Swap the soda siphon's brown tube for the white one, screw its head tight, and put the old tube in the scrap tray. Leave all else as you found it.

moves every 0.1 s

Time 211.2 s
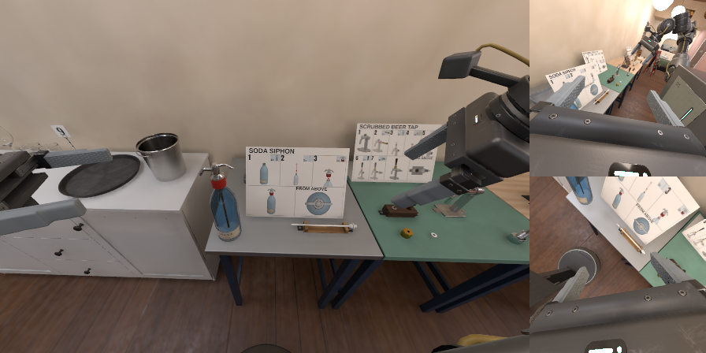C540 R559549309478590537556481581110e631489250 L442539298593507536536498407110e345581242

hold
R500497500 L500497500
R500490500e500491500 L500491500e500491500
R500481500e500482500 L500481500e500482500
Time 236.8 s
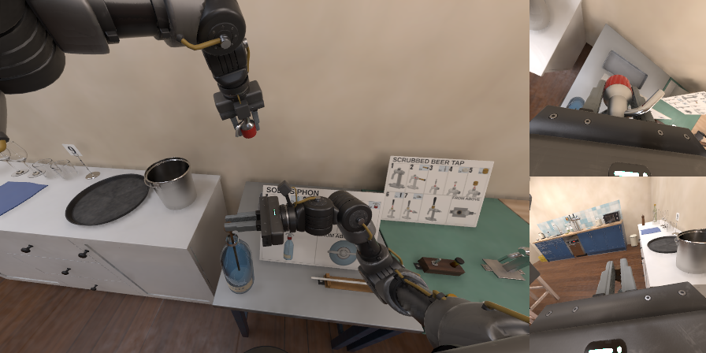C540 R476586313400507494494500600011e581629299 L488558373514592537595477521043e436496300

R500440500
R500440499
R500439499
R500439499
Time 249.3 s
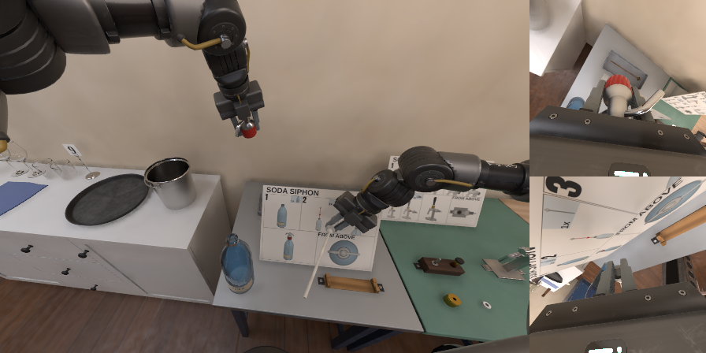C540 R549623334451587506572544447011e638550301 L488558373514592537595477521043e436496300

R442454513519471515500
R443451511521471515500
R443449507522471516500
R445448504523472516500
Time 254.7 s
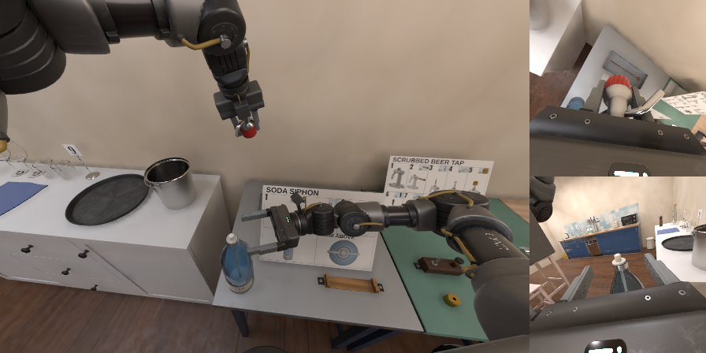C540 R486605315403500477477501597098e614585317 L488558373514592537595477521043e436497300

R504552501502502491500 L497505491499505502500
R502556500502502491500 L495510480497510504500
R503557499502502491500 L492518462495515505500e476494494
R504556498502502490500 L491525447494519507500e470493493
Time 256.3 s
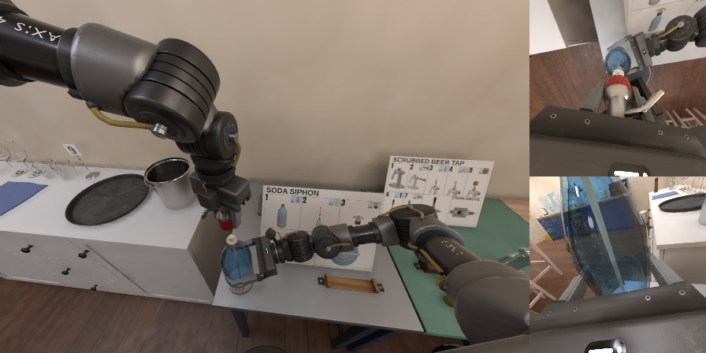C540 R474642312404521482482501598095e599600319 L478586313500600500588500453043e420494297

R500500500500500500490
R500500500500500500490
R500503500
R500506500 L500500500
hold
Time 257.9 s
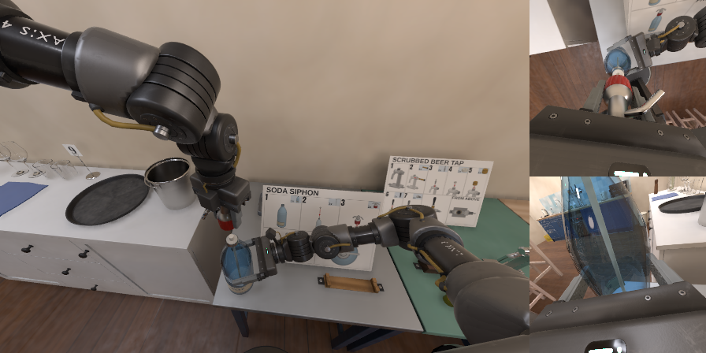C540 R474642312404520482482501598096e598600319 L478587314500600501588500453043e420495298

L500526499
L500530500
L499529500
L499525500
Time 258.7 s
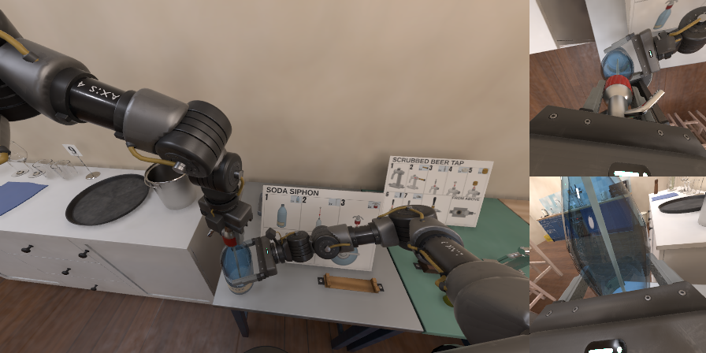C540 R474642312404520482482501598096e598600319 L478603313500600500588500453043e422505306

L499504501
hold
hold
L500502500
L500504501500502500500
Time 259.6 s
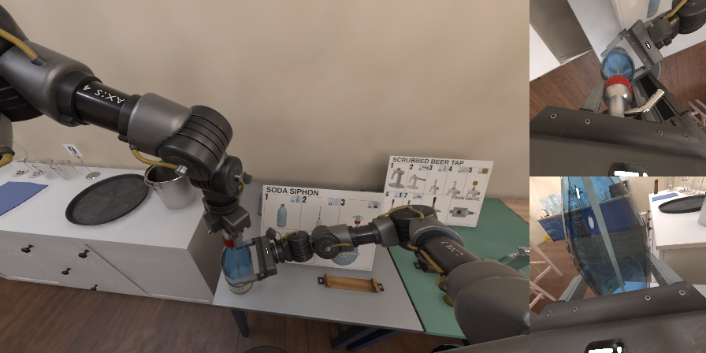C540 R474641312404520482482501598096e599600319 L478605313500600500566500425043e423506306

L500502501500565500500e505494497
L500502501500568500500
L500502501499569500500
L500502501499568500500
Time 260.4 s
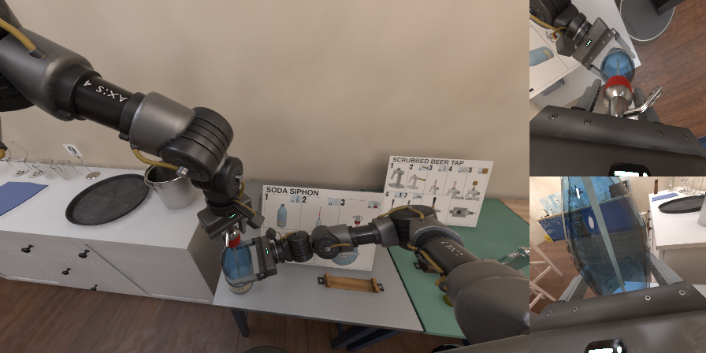C540 R474641312404520482482501598096e598600319 L478605313500600500424500435064e426502304

L499500501499504500540
L499500500500500500527
hold
hold
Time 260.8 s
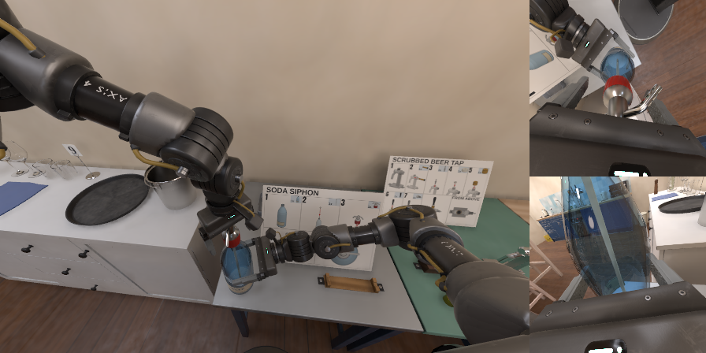C540 R474641312404520482482501598096e598600319 L478605313500600500423500436099e426502304

hold
L499498504500499500511
L494489519500493500500
L491479536500487500500
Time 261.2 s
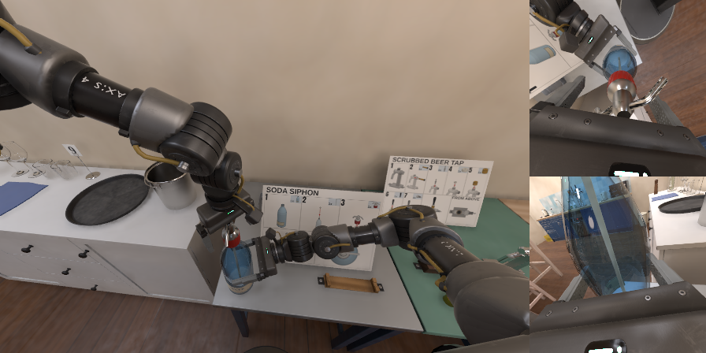C540 R474641312404520482482501598096e598600319 L477603317500600500427500432110e425501304

L498477551500483500500
L510482555500483500500e520500502
L526491548500483500500
L538497533500482500500
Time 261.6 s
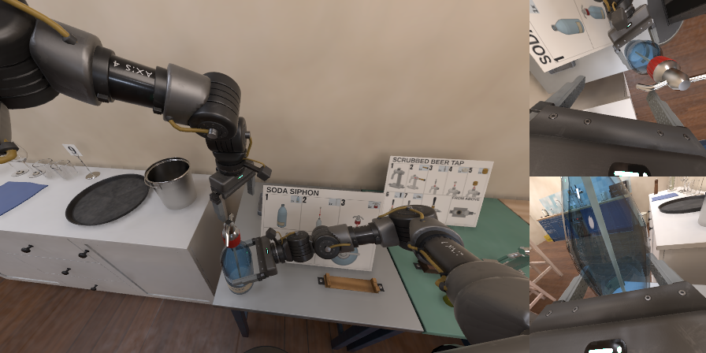C540 R474641312404520482482501598096e599600319 L482596336500600499444499417110e430501304

L542501508500482500500
L538501486501482500500
L523501466501483500500
L505501455501482500500
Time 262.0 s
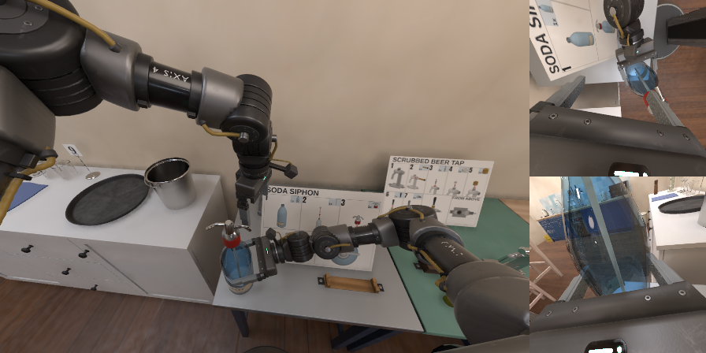C540 R474641312404519482482500598096e598600319 L494597329499600500464499407109e440504305

L479500455500482499500
L459500464500482499500
R500507500500500498500 L444500483499482500500e445496494
L439501503499482500500e447499492
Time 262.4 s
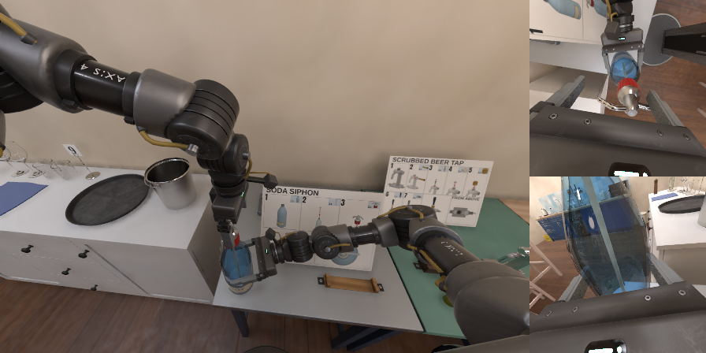C540 R474641312404520483482500598096e598600319 L479597319501600501487501401109e425502304

L447501526498482501500
L461501542499483501500
R502507500 L486501550499483501500
L507501548500483501500
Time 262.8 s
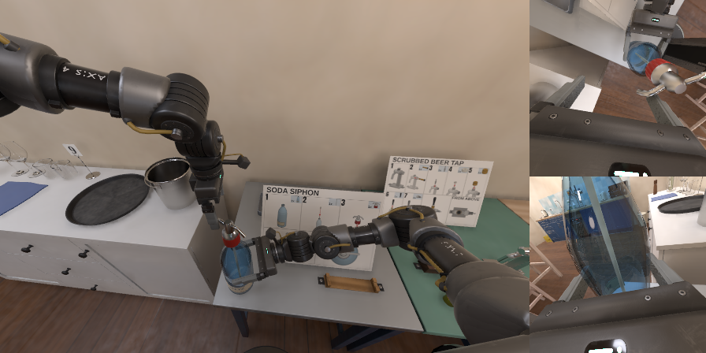C540 R474641313403519483483501598096e599600319 L468597333501600499511499401110e415505304

L528501533500483501500
L539501514501483500500
L540501488501483500500
L532500468501483500500
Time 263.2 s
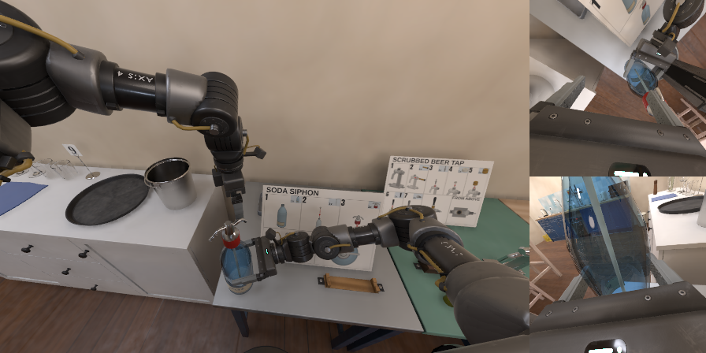C540 R474642312403520483483500598095e598601319 L480597336500600500533500406109e427508308

L512500451500482500500
L491500446500482500500e477495494
L467500452500482500500e459494491
L450500466499482500500e449496487
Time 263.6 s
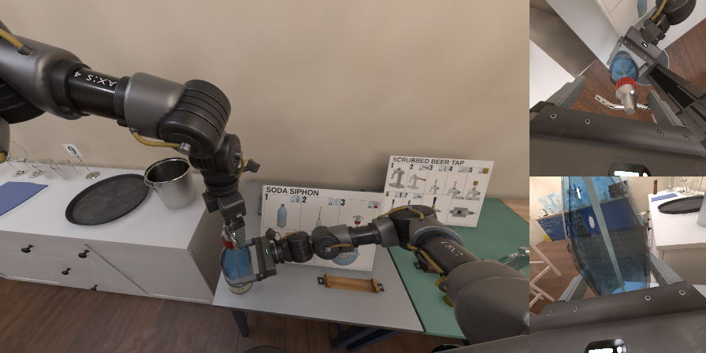C540 R474642312403520483483500598095e598601319 L475597318500600501554501416109e420506306

L442500488499482500500
L444501510499483500500
L459501530499483500500
L477501541499483501500
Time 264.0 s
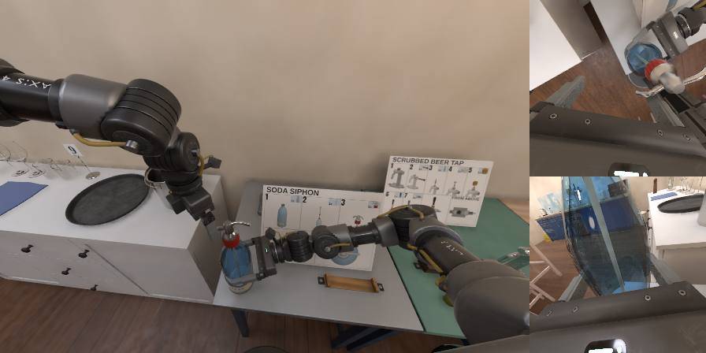C540 R474641313404520483483501599095e599600319 L458597322501600500572500431110e403508302

L502501543499483501500
L523501535500483501500
L540501516501482500500
L546501495501482500500
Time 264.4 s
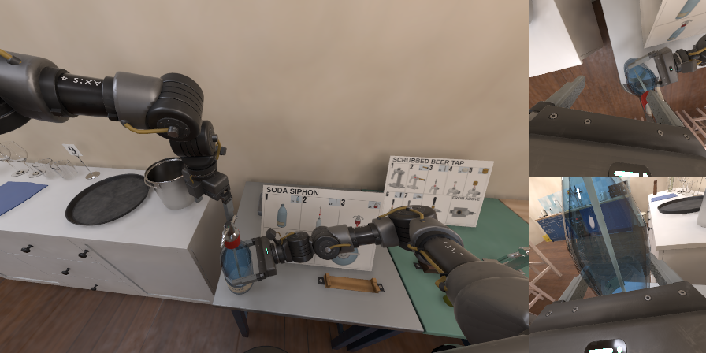C540 R474641312403520483483500598095e599601319 L466598331500600500586500449109e410510306

L539501470501482500500e527498506
L527501453500482500500e515495501
L507501448500483500500
L491501452500483500500
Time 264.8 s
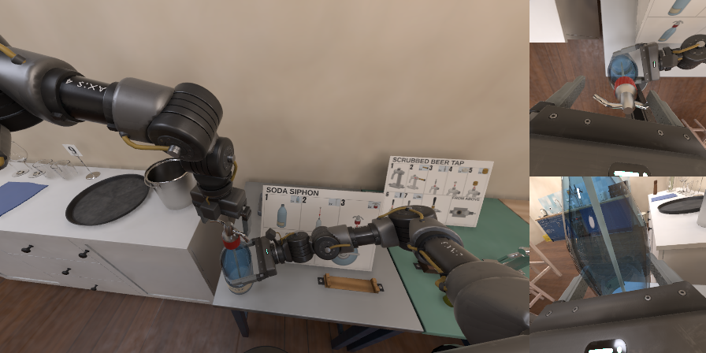C540 R474642312403520483483500598095e598601319 L474598315500600501595501470109e416509307

L482500464500482500500
L484501476499482500500
L501505491499483500500
L519512503499483500478
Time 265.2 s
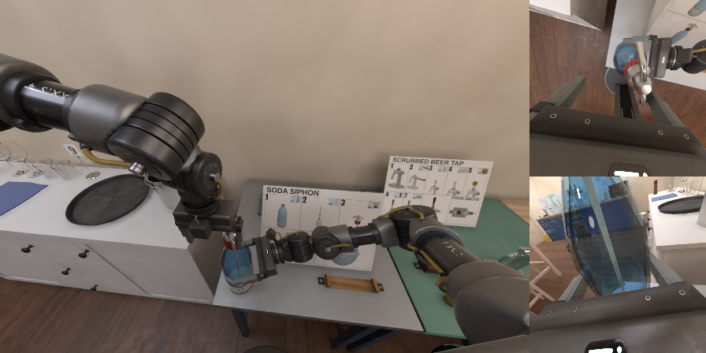C540 R474642313404520483482500598095e599601319 L471599308500600501600500493110e412509306

L526521515499483500500
L522527522499484500500
L511521518500489500500
hold
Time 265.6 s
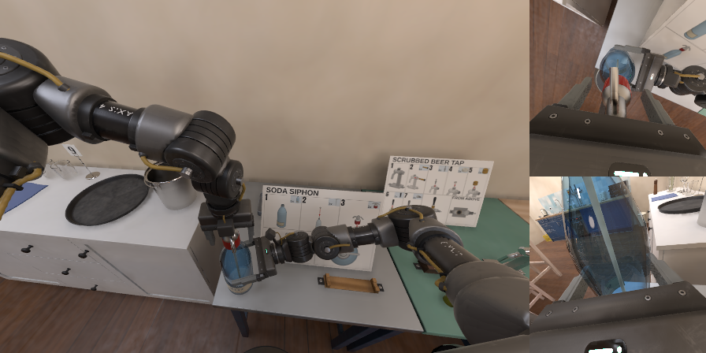C540 R474642312403520483482500598095e598601318 L478607313499600500599501512088e421517311

hold
hold
hold
hold
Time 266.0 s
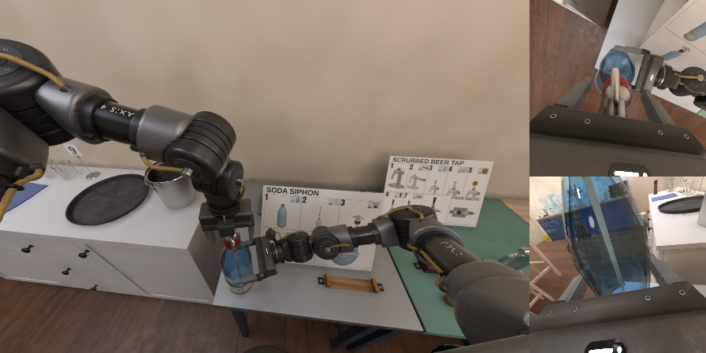C540 R474642312403520483482500598095e598601319 L478607313500600501599500512088e421517312

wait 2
L499500500499501500474
L498499499499502500460
L498499499499502500460
L499499500500501500460
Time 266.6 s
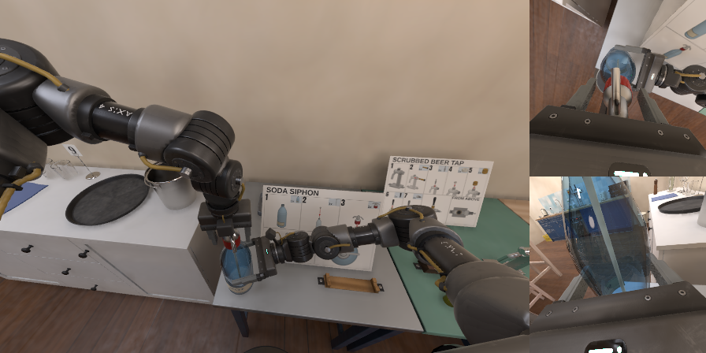C540 R474642312404520483482500598095e598601319 L478607313500600500600500510067e420517311

L500500501500501500460
L500500501500500500460
L499500501500500500490
L499500501500503500490
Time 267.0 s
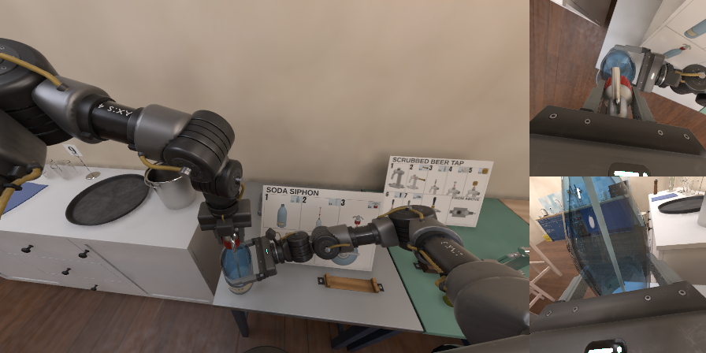C540 R474642312404520483482500598095e598601319 L478607313500600500600500509043e420517311

L500500501500521500490e501495498
L500501501500540500500
L500501501500553500500
L499501501500555500500
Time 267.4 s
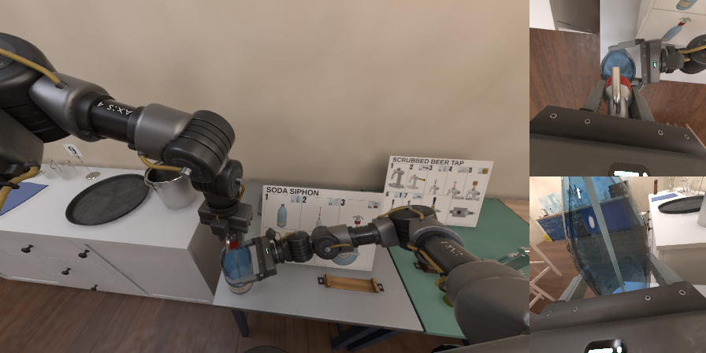C540 R474642312403520483482500598095e598600319 L478607313499600500595501468043e421515311

L499501501499557499500e501494497
L499501501499556499500
L500501500499556500500
L500501500499555500500
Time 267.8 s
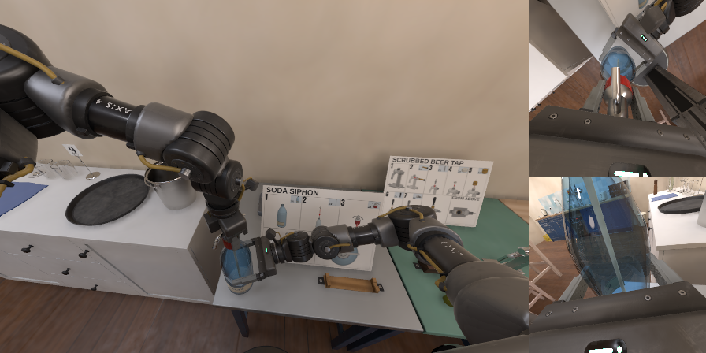C540 R474642312403520483482500598095e598601319 L478607313499600500549501413043e422513310

L499501501499550499500
L499501501499545500500
L500501500499537500500
L500501500499530500500
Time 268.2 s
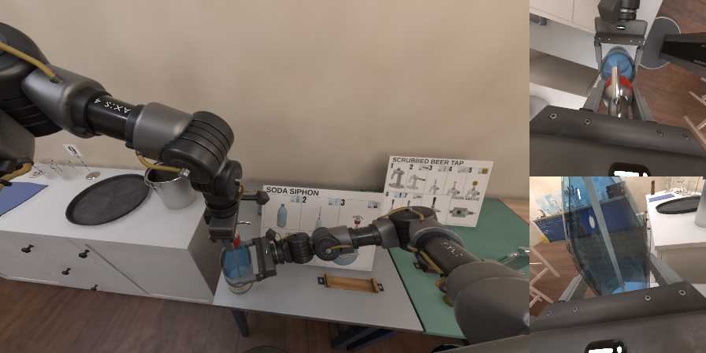C540 R474642313403520485485500599095e599601319 L478607313500600500494500400043e422512310

L500500500499520500500
hold
hold
hold
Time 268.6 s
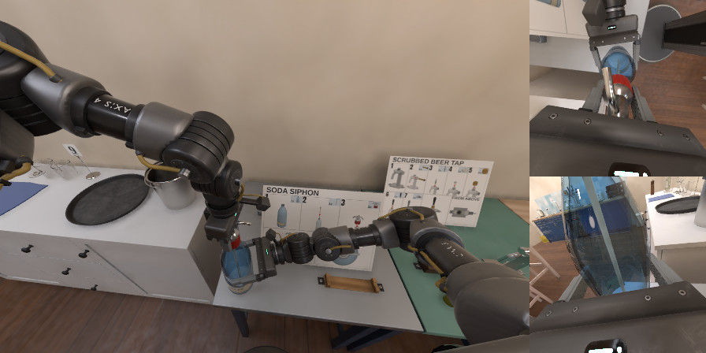C540 R474642313403520485485500599095e599601318 L478607313500600500479500402044e422512309

L501500500499502500524
hold
hold
hold
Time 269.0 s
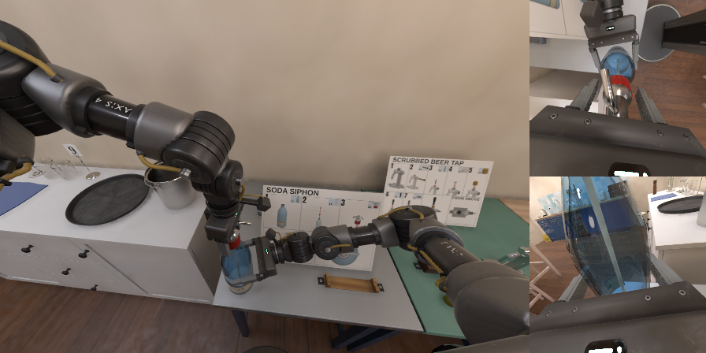C540 R474642312403520483483500599095e598601319 L478607313500600500478500402068e422512309

L499501501500501500500
hold
R501505499500499498514 L499496501500500500504
R501502499 L500487501e498488493
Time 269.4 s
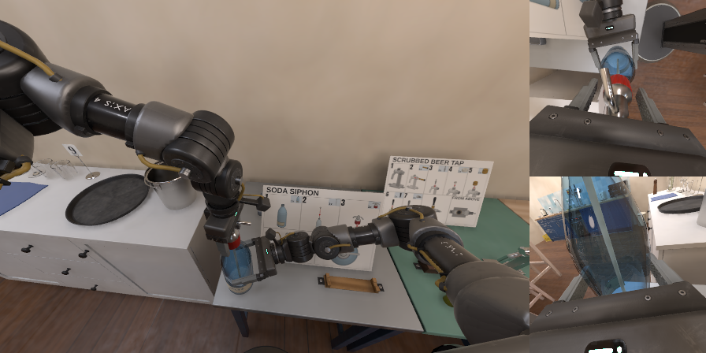C540 R474642312404520483483500598095e599600319 L478606313499600500477500403069e422512309

R501500499 L500475501500500500512e497480488
L500463500e495474484
R505497501500500500500 L499456499501500500507e492471481
R512496502 L495453498502500499500e488470478
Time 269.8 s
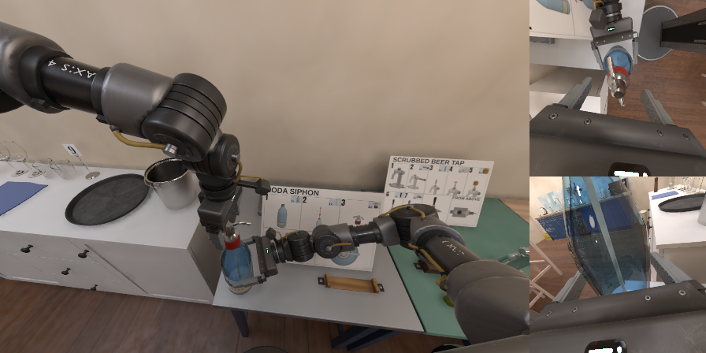C540 R475641312404521483482500598109e599600319 L478592313500600501477500403087e420503303

R524492504 L484458494505500497500e472473474
R534488506 L467467488510500495500
R541487508 L453475483514500493500
R542486507 L447479481516500492500
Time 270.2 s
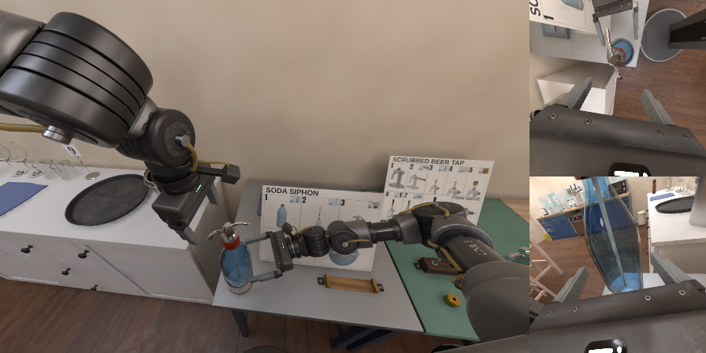C540 R488637315404521483483500598109e609594316 L465580308507599514478516404087e404494292

R542485507 L453483483514500493500
R543485507e534475486 L465488487511500495500e454497462
R540487507 L481493493506500497500e474496473
R534490507 Le489496485
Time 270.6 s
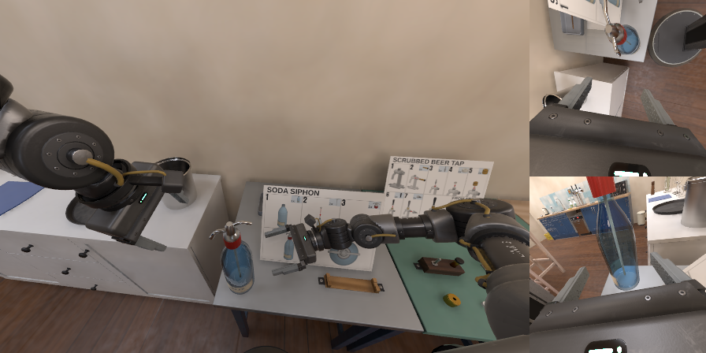C540 R504632318404521483483500598109e623585311 L453575304514595527479530407087e385493278

R523494505 L500499501500500500500
hold
L499500500
hold
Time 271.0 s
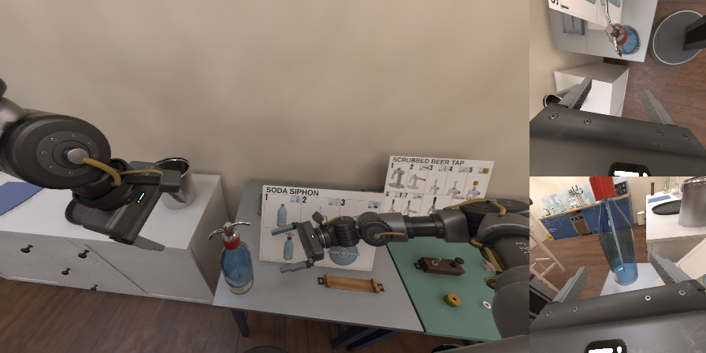C540 R508630318404521483482501598109e627582308 L453575304513595527479530407087e384493276

hold
hold
R501500500
L501500500
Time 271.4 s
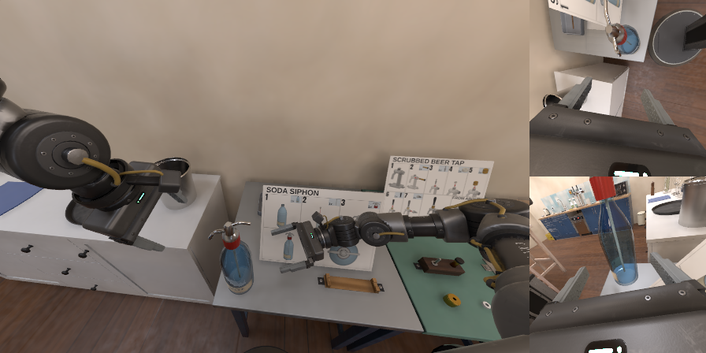C540 R508630318404521483482500598109e626582308 L453575304513595527479530407087e384493276

R501500500
hold
hold
hold
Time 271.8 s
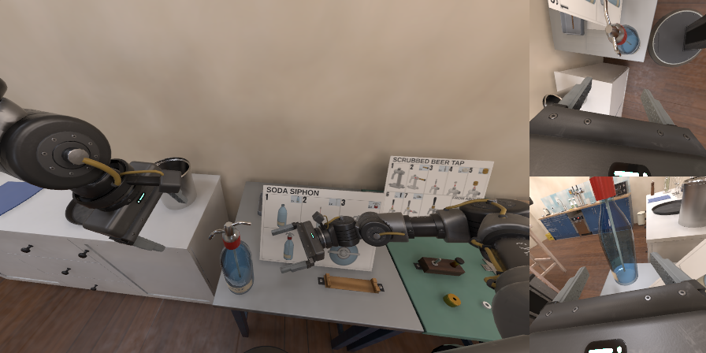C540 R508630318404521483482500598109e627582308 L453575304514595527479530407087e384493277

hold
hold
L500500500
hold
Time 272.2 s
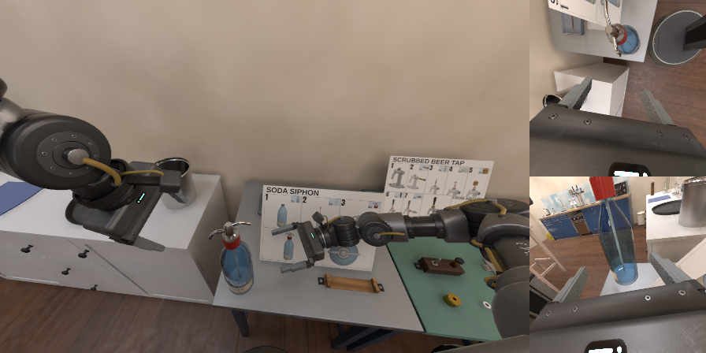C540 R508630318404521483482500598109e627582308 L453575304514595527479530407087e384493276

hold
hold
hold
hold
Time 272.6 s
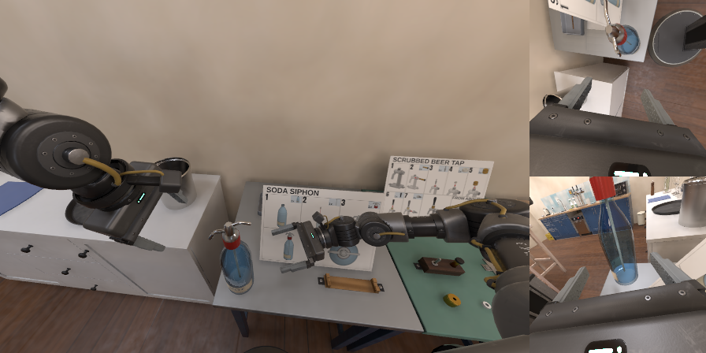C540 R508630318404521483482500598109e627582308 L453575304514595527479530407087e384493277

done
